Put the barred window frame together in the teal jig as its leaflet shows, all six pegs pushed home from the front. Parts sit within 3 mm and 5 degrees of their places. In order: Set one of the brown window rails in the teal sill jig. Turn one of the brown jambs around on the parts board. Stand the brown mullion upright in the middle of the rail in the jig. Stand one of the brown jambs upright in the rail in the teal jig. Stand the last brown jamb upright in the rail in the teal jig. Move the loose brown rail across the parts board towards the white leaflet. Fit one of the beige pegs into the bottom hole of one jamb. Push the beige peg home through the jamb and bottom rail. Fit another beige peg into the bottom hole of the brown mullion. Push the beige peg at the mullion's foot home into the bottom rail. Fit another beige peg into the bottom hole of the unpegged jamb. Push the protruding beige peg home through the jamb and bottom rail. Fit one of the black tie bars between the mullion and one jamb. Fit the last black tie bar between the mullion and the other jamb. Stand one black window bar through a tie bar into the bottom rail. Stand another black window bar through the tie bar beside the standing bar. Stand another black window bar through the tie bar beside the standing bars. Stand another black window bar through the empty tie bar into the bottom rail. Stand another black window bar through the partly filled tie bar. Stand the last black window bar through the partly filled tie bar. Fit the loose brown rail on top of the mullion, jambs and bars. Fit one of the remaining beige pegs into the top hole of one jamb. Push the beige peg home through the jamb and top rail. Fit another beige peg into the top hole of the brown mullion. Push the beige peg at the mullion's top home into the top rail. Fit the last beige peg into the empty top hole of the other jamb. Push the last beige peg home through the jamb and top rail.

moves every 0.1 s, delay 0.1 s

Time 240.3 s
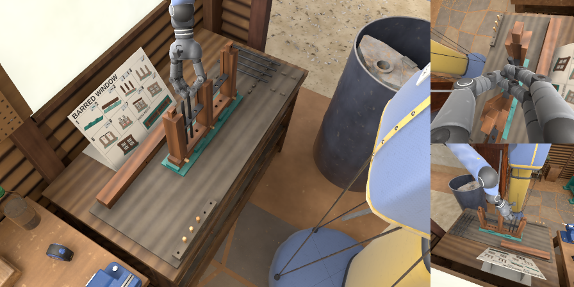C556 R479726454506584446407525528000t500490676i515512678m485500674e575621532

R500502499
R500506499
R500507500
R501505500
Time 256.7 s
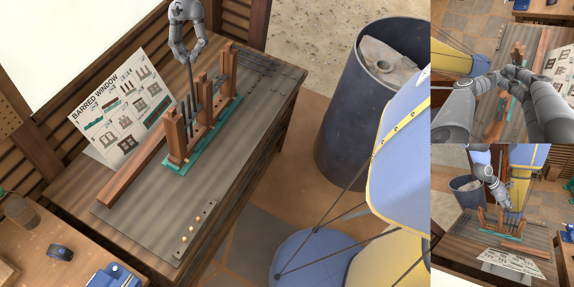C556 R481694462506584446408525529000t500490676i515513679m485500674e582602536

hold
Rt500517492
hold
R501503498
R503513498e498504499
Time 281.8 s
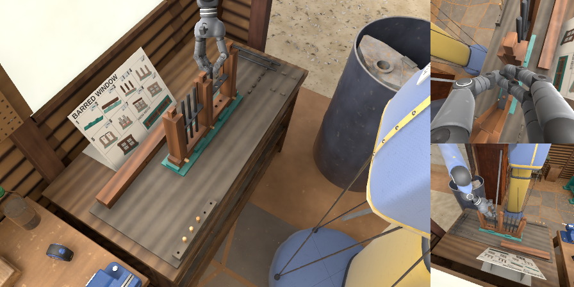C556 R498730487506584446407525528000t500487677i515513678m485500674e595611543

Rt500497499i500503499m500504499
Rt500495500i500504500m500510502
Rt500495500i500504500m500512503
Ri500501500m500511503
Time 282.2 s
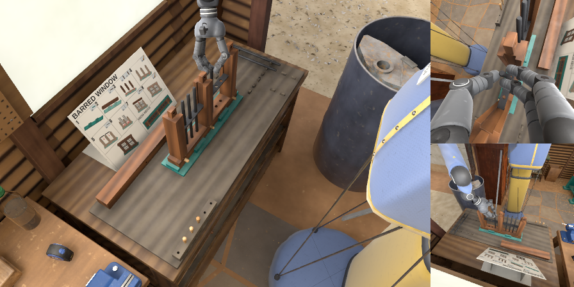C556 R498730487506584446407525528007t500483676i515517678m485507674e595611543

R501493498t500499500m500507502
R501482498m500505502
R509472499501499503500
R524469501503498509500
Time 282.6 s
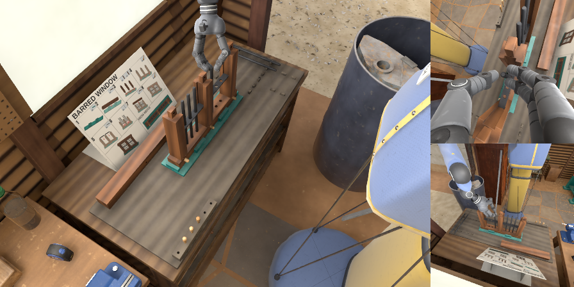C556 R499725487505584446407524528014t500481676i515518678m485516677e596609543

R537477506506497514500e560483518
R544493509508495517500e567490517
R545505510509494518500e570502514
R544513513510494518500e572510510
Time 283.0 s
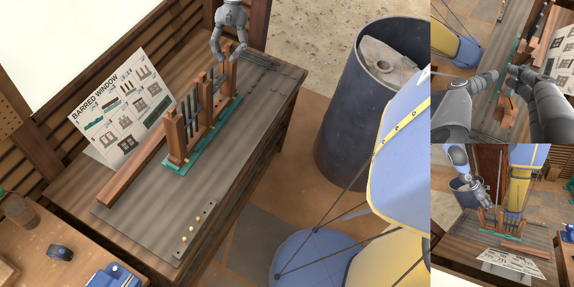C556 R515719490489589455403500524014t500481676i515518677m485517678e620603550

R543518517512493519500e576513507
R544524520514493519500e577516502
R545530524516493519500e577518497
R545535528518492519500e575517492
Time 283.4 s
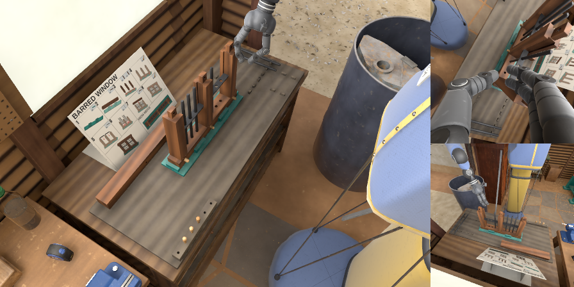C556 R533729499467590470405469510014t500481676i515518677m485517678e653608553

R542539530519492518500
R539541530520493516500
R538543531521494514500
R537540531521495513500
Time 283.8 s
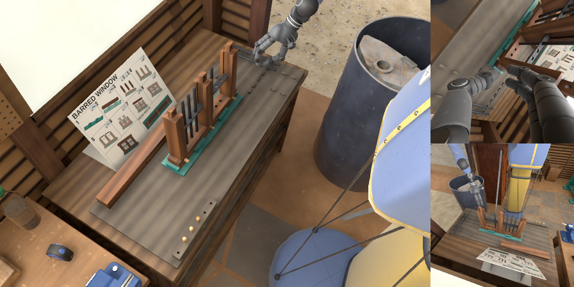C556 R550746513448585491416447487014t500481676i515518677m485517678e681615550

R538539531522495512500
R537537530522496510500
R535534528522497508500
R534533527522498507500
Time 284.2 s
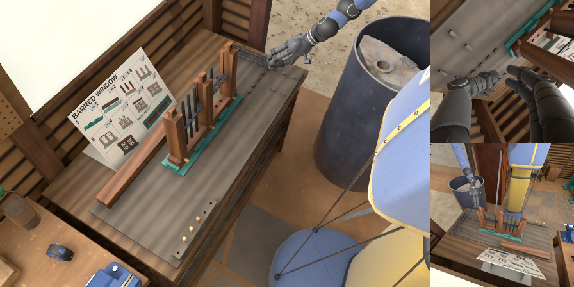C556 R566762528436576512426443464014t500481676i515518677m485517678e694619546

R534533527523498506500e476518506
R533532527523499505500
R529531528522499504500
R521532526520500503500
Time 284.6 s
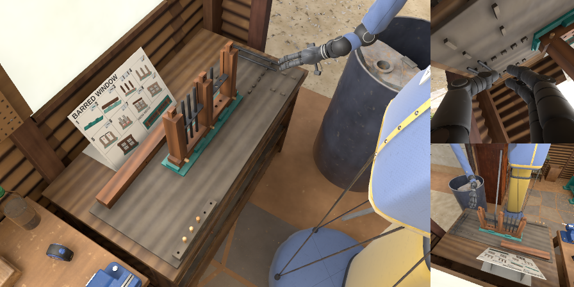C556 R581776541431564533431454444014t500481676i515518677m485517678e687625547

R508529523516501502500
R495521516509501502500
R490512509504500501500e488520498
R493505502
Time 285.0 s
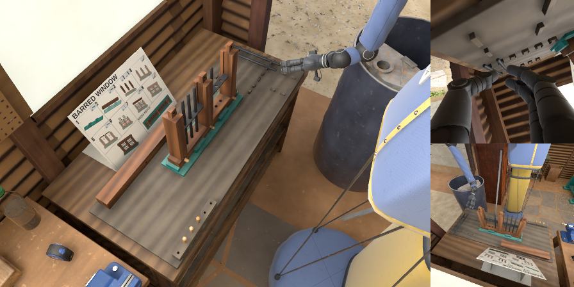C556 R584787551429555544432463437014t500481676i515518677m485517678e673639548

hold
hold
hold
hold
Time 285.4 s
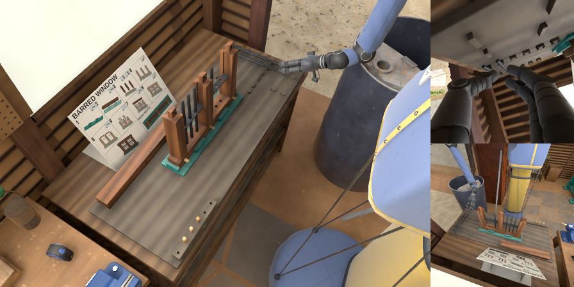C556 R583788551429555545432464436014t500481676i515518677m485517678e673641548

hold
hold
hold
R496505503e497507499
R492513508e497514497
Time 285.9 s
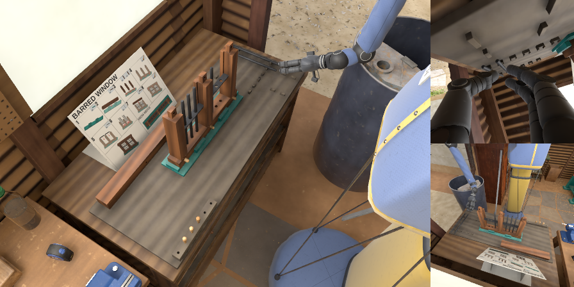C556 R582788551429555544432464436014t500481676i515518677m485517678e673641548

R488518512e497518496
R485518514500501500500e498519495
R486514511e499517495
R489508507
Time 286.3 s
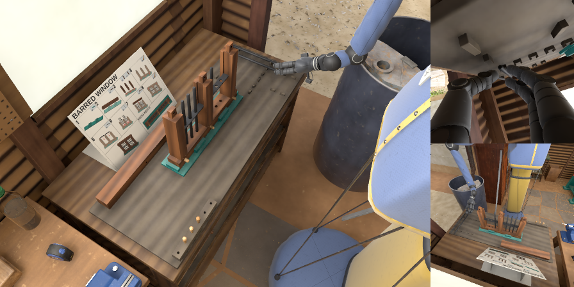C556 R577796556429554545432463437014t500481676i515518677m485517678e672648546

R494503503
hold
hold
hold
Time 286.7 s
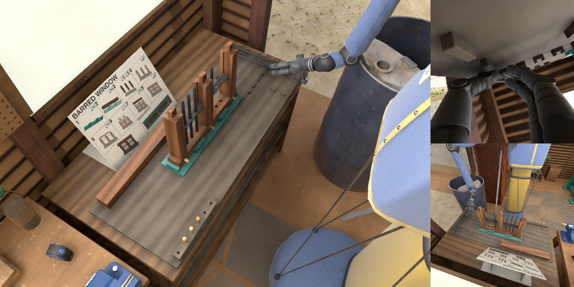C556 R574798559429555545432463437014t500481676i515518677m485517678e671651546

R500498499t500503500i500497500m500497500
Rt500504500m500496500
Ri500496500m500496500
Rt500504500i500496500m500496500
Rt500504500m500496500
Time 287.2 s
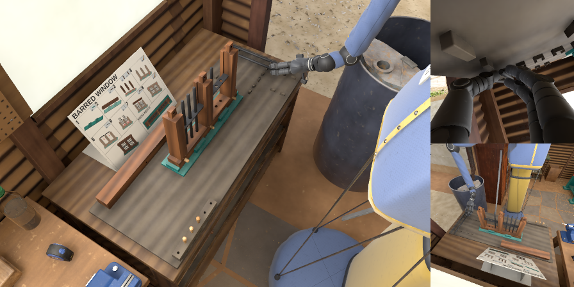C556 R574798559429555545432464437008t500484676i515515678m485514678e671650546

Rt500499500i500501500m500496500
Rm500495500
Rt500504499i500497499m500498499
Rt500514494i500489496m500492496
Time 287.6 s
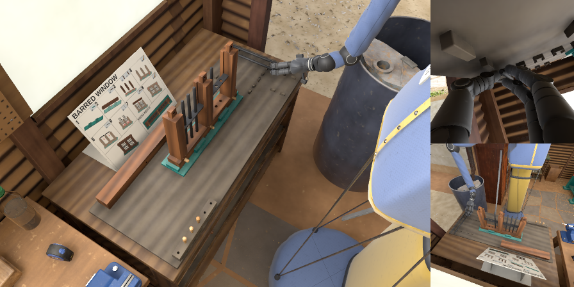C556 R574798559429555545432463437005t500485676i515515678m485509678e671650546

Rt500522490i500483493m500487493
Rt500523488i500481492m500486493
Rt500521489
Rt500520490i500480491
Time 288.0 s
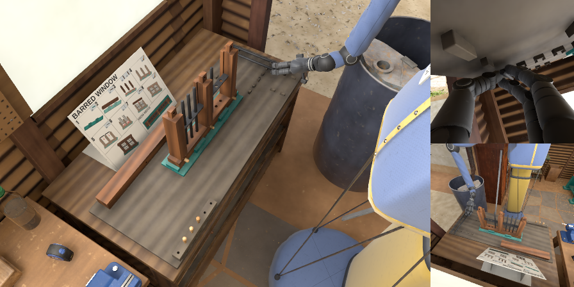C556 R574798559429555545432464437000t500490675i515514678m485501674e671650546

hold
Ri500479491
hold
R500495498499500499500
R499491499498500497500
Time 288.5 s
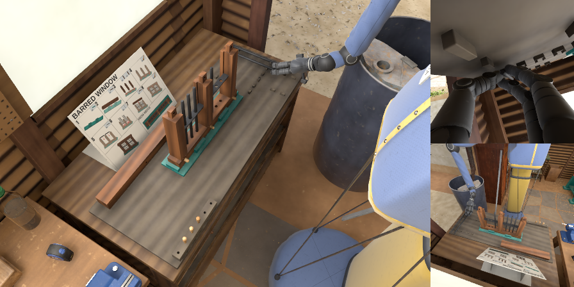C556 R574798559429555545432464437000t500490675i515513678m485501674e671650546

R497483500495500494500
R495476502492500492500
R493469505489501490500
R492464506486501489500
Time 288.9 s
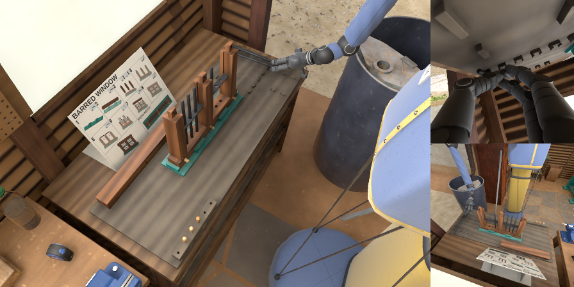C556 R573793559434563541429465439000t500490675i515514678m485501674e676641547

R490461507484502489500
R489461509481503489500
R487461510480504490500
R484459514477507490500
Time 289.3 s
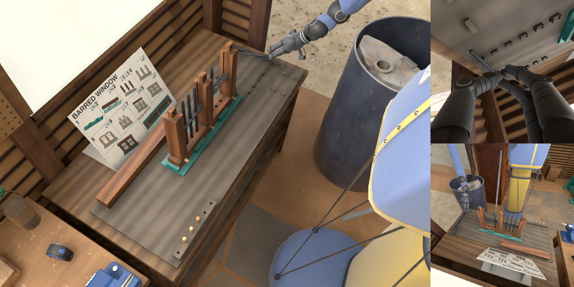C556 R568778562446580527422463450000t500490675i515514678m485501674e687625547

R480457517474510490500
R477457518473513491500
R475461519473515491500
R474465520474516491500i500478490e457500510
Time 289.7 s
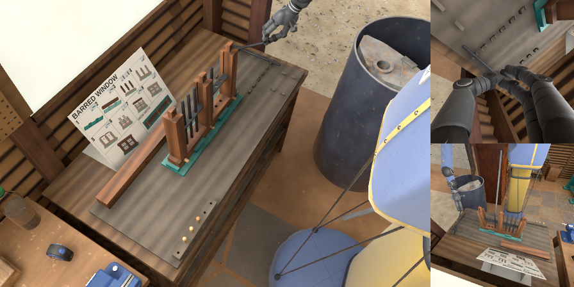C556 R561762569458591502412460476000t500490675i515514678m485501674e684620548

R473469519475518491500
R471471520477520491500
R471475520478521490500
R470479519480521490500
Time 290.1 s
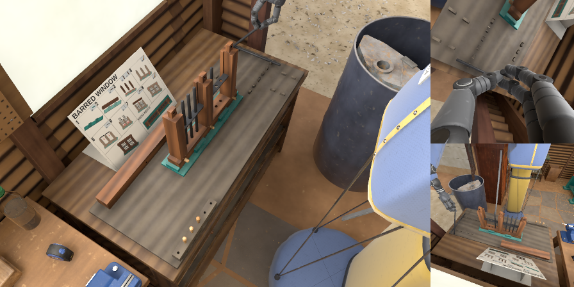C556 R550749577466591477406469514000t500490675i515514678m485501674e667620552

R470482519482522490500
R472485518484522490500
R473488516486521490500
R475490514488520491500e443508496
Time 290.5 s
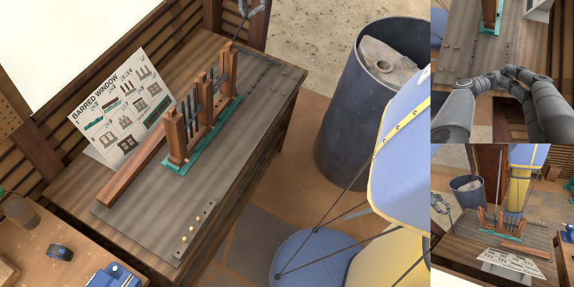C556 R537742586469587462414491550000t500490675i515514678m485501674e645624553

R477492513490518492500
R480492512492517492500
R481492510493516492500
R483486506494514493500t500518491i500477489e453501491
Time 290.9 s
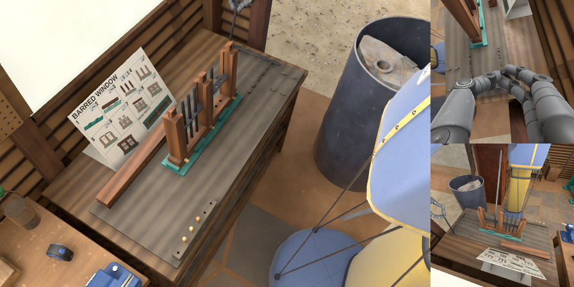C556 R527739592468584456431512572000t500490675i515514678m485501674e625626551

R485478500496511494500e464491493
R487470490498505495500e478481497
R487467479499500496500e486479498
R487466465499496498500e495482501
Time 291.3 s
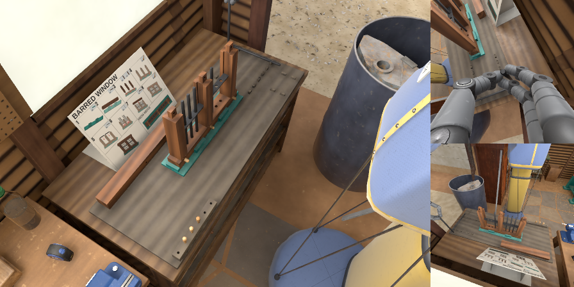C556 R519731593469584455445523580000t500491675i515514678m485501674e616621549

R486465455499492499500e496478499
R486470447500488500500e494478500
R483474441500486500500e487484499
R482476439499486500500e483489496
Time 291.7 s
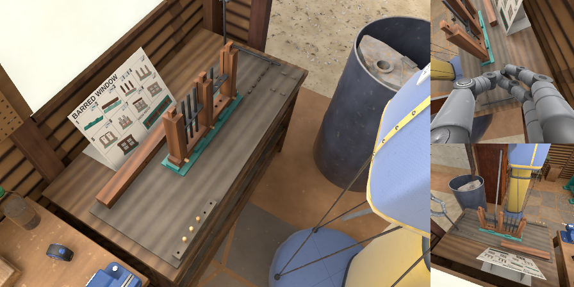C556 R513717575476584452437524574000t500490675i515514678m485501674e619611550

R481477439499486500500e479483496
R482477440499487500500e478479494
R482475440499487500500e475484493
R483476439499486500500e471489491
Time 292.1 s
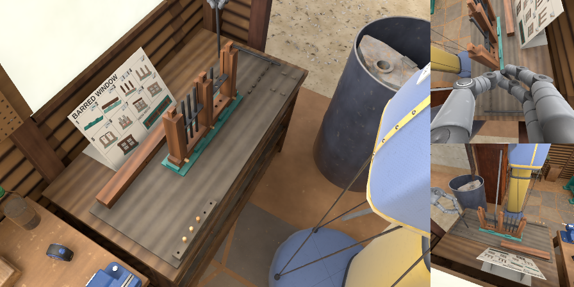C556 R504708550486584448424524560000t500490675i515514678m485501674e615602549

R482476440499486500500e468480489
R483477441499487500500e467477487
R486477442500488500500e471482488
R493479446500489500500i500476488e478490491
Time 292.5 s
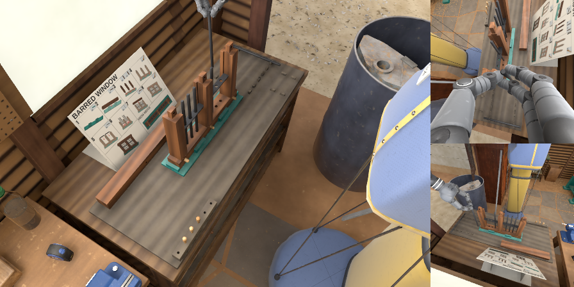C556 R497698524497584446413524543000t500490675i515514678m485501674e605594546

R500483451499491500500e486493494
R508487460499493500500
R514490468499495500500
R516494477
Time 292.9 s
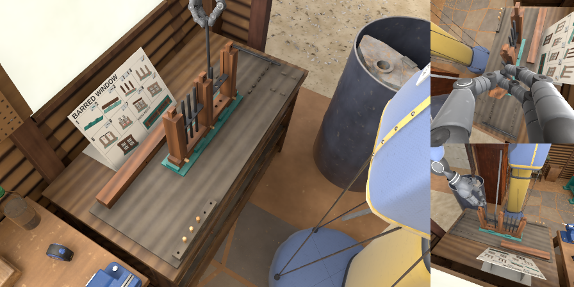C556 R496691503504584447408524531000t500490675i515514678m485501674e601589544

R516497484
R512497490
R507498493
R503498496
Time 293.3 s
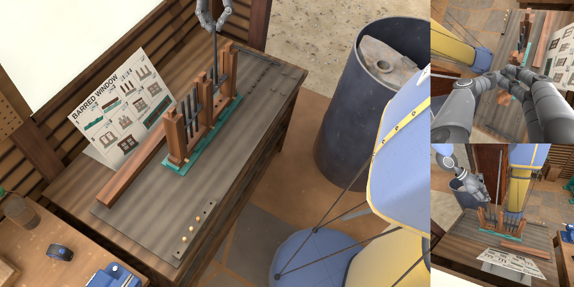C556 R502690496505584446407524529000t500490675i515514678m485501674e606591545

hold
hold
hold
hold
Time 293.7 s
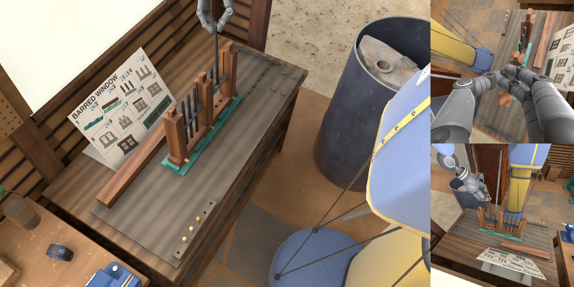C556 R503690495505584446407524529000t500490675i515514678m485501674e607591546

hold
hold
R500499498t500517492i500475488
R499499498
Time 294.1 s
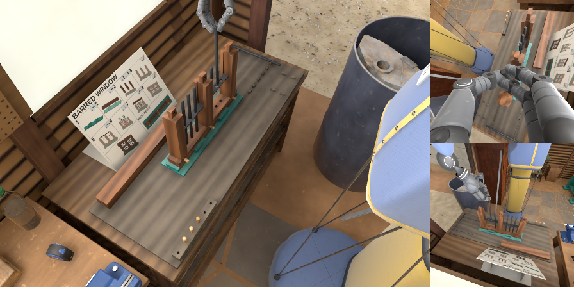C556 R503690495505584446407524529000t500490675i515514678m485501674e607591546

R499499498
R499499497
R499499497
R499499498
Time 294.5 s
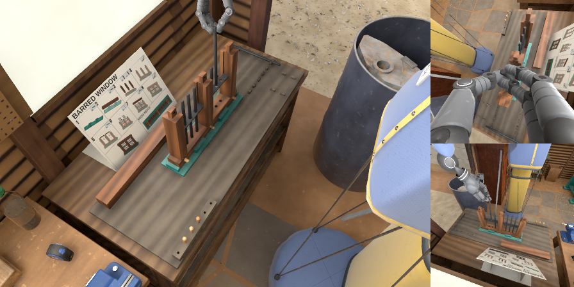C556 R502691495505584446407524529000t500490675i515514678m485501674e606591545

hold
hold
hold
hold
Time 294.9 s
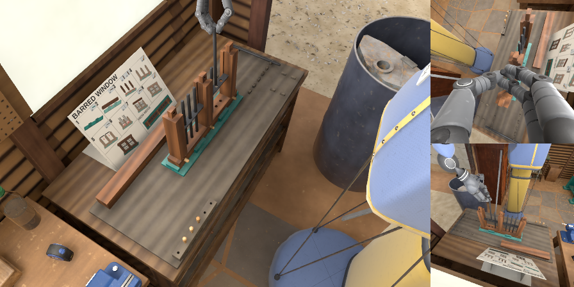C556 R502691495505584446407524529000t500490675i515514678m485501674e605591545

hold
hold
hold
hold
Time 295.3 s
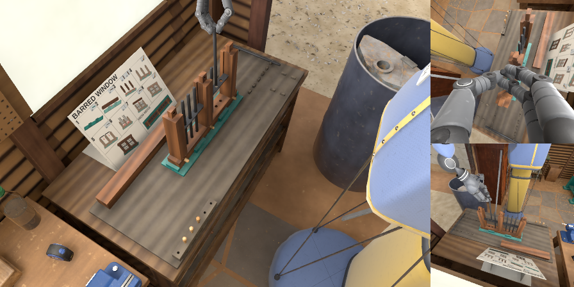C556 R502691495505584446407524529000t500490675i515514678m485501674e605591545

R501499498
R501500498
R502500498
R502499498
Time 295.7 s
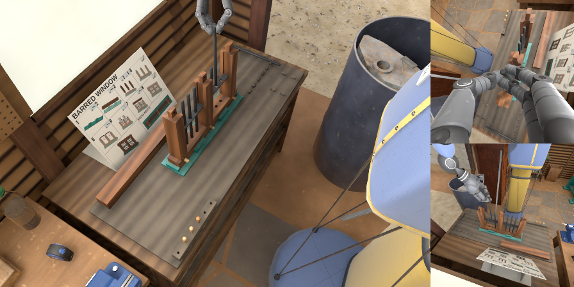C556 R502691495505584446407524529000t500490675i515514678m485501674e605592545

R502499498
R501500498
R501502498
R501503498
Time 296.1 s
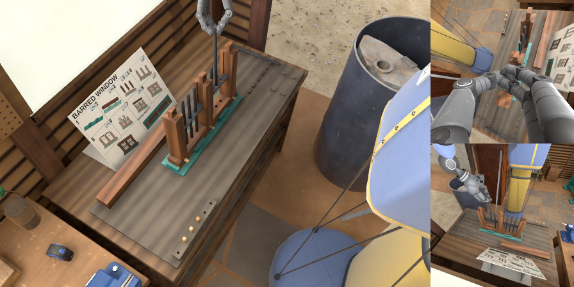C556 R502692495505584446407524529000t500490675i515514678m485500674e606592546

R501503498
R501502498
Ri500475487
hold
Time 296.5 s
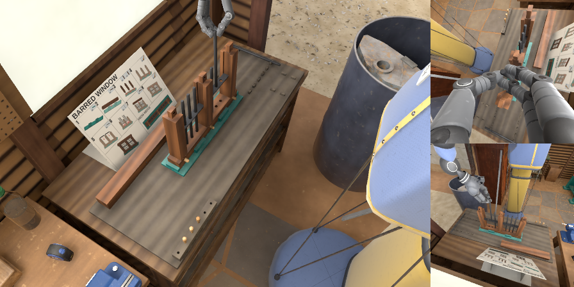C556 R502694494505584446407525529000t500490675i515514678m485500674e606593546

hold
R501508499
R502520499e493508498
R503533499e492514498
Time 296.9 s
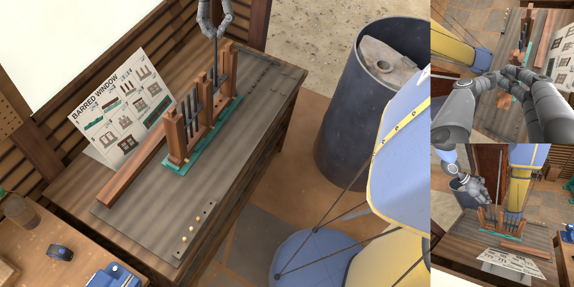C556 R502697494505584446407525529000t500490675i515513678m485500674e605594546

R504541499500500500500e493520499
R504543498e493523499
R503537498e493519498
R502527498e494514498
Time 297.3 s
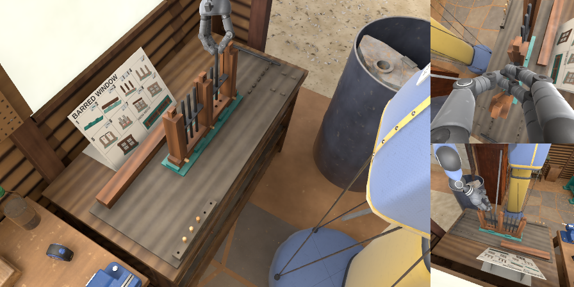C556 R503715495506584445407525528000t500490675i515513678m485500674e603601545

R502518498
R501507499
hold
hold
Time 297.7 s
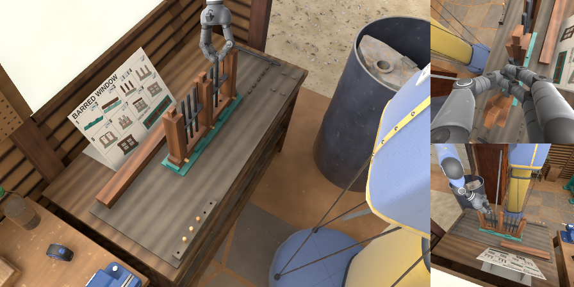C556 R504723495506584446407525528000t500490675i515513678m485500674e602606545

hold
R500498498
R500500498
R500501498
R501501499
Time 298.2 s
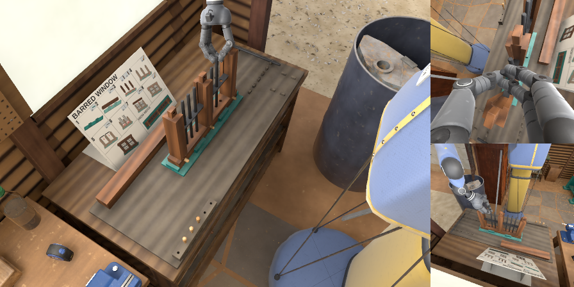C556 R504723494506584446407525529000t500490675i515513678m485500674e601606545

R501501499
R501502499
R500501498
R500500498
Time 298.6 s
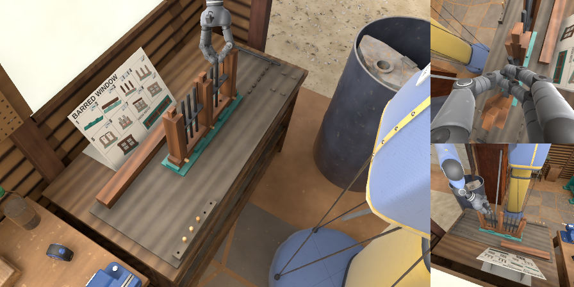C556 R504725495506584446407525529000t500490675i515513678m485500674e601607545

hold
hold
hold
R501502499
R500506499t500517492i500474486m500492496
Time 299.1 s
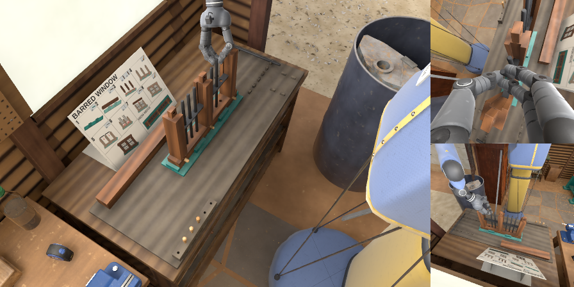C556 R504725495506584446407525529000t500490675i515513678m485500674e601607545

R500507499
R500505499
hold
hold
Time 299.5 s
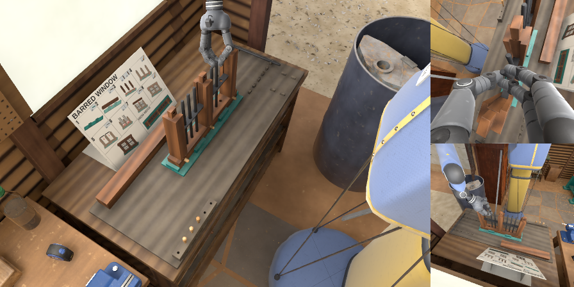C556 R503729495506584446407525528000t500490675i515513677m485500674e600609545

hold
R501498499
R501499499t500513494i500480490m500494497
Rt500504498i500493497m500498499
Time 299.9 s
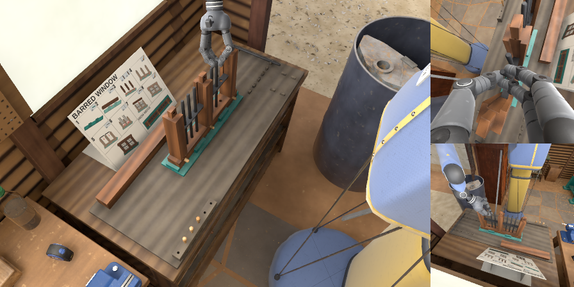C556 R504729495506584446407525529000t500490675i515513677m485500674e600609545

R500498498t500499500i500501500m500501500
Rt500498500i500502500m500502500
Rt500497500i500503500m500503500
Rt500496500i500503500m500504500
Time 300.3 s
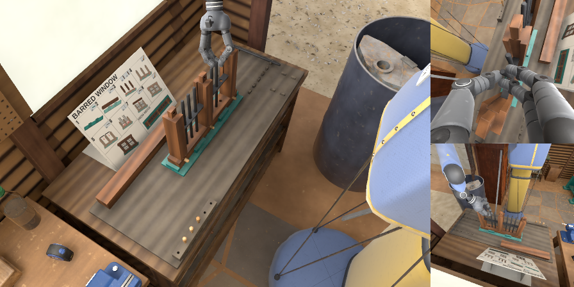C556 R503729495506584446407525529000t500487676i515516678m485502674e600609545

Rt500495500i500504500m500511502
Ri500502500m500512503
R501497499i500499500m500510503
R501487499m500506502
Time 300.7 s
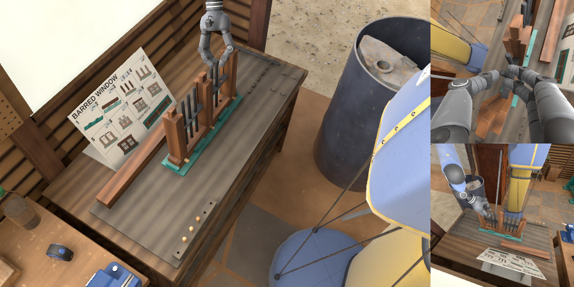C556 R503729495506584446407525529011t500482676i515519678m485513676e600609545

R502476499
R510465503502500505500t500499501m500502501e524483507
R520461509504500510500e546479513
R528469515506499514500e560483515
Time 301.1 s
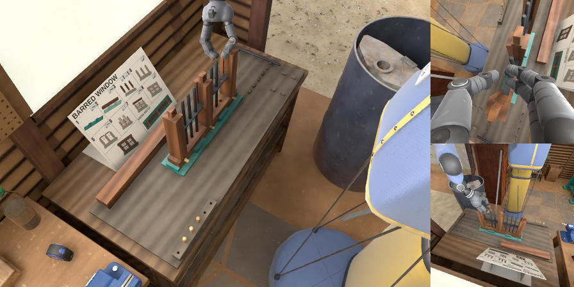C556 R506718497501585448406519529014t500481676i515517678m485517678e606605547

R533484518507498517500e568495513
R534492519508498518500
R534499520509498518500
R535507520510497518500
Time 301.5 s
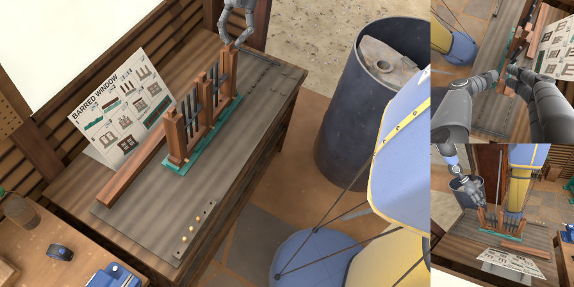C556 R519711505480588458404492527014t500481677i515517678m485517678e636601553

R537514521511496519500
R540522523513494520500
R542531524515493520500
R541539524516493519500
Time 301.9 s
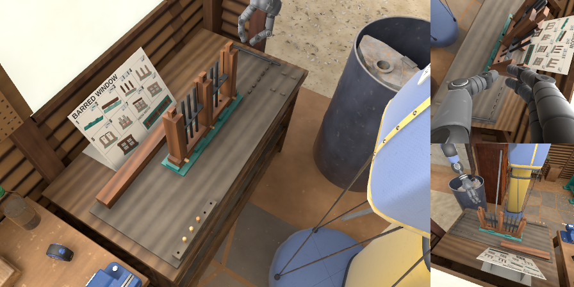C556 R535720516458586471409460515014t500481677i515517678m485517678e670608552

R539543523517493518500
R538545522518493516500
R537546522520494513500
R538545523521495511500
